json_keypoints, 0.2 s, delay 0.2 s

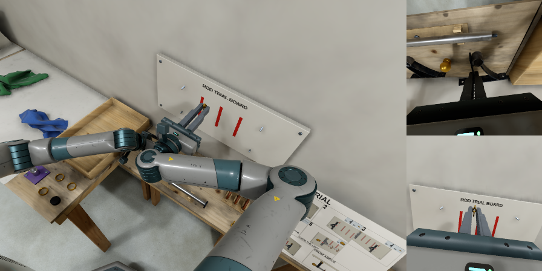R 685 -108 415, 99 -15 0, -15 -99 0, 12. L 693 66 71, 59 -16 -79, 13 99 -10, 4. Base. Camera 180 -244 951, 60 14 -79, 39 -91 14
{"right": {"points": [566.6, -90.5, 415.6, 687.6, -92.1, 415.4, 682.9, -124.1, 415.5]}, "left": {"points": [622.5, 85.6, 165.9, 694.4, 78.1, 69.5, 691.4, 54.8, 71.9]}, "base": [0.0, 0.0, 0.000]}

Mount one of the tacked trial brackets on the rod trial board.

{"right": {"points": [577.1, -15.5, 415.9, 697.8, -19.5, 415.8, 693.8, -46.2, 415.9]}, "left": {"points": [614.6, 106.1, 216.3, 690.9, 67.1, 131.7, 688.8, 49.2, 140.4]}}
